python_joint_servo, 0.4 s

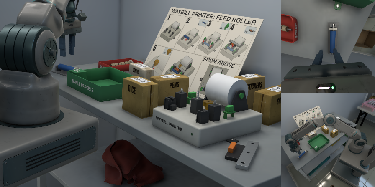R joints -21 53 33 68 -30 65 -36, 571 394 81, 3 0 -100, -100 -1 -3, 35. Torso joints 478. Base. Camera -580 -784 399, 78 56 -28, 59 -80 5
arm.servo_j([-0.359, 0.921, 0.577, 1.193, -0.519, 1.141, -0.626])
arm.gripper.move(0.035)
torso.move(0.478)
base.move(0.000, 0.000, 0.000)

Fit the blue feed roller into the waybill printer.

arm.servo_j([-0.382, 0.922, 0.567, 1.184, -0.487, 1.173, -0.540])
